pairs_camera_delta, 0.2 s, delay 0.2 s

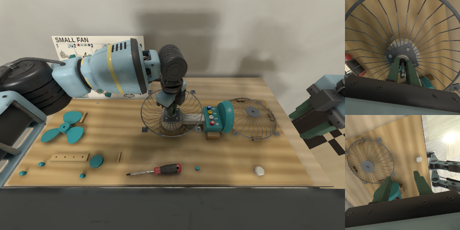R 350 26 334, -1 57 82, -7 82 -57, 52. L -3 -16 494, 0 58 81, 58 -66 47, 16. Base. Head 0 55. Camera 516, 0 -58 -82

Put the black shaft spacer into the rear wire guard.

R: position x=+0 y=+0 z=+0 | L: position x=+0 y=+0 z=+0 grip=+15
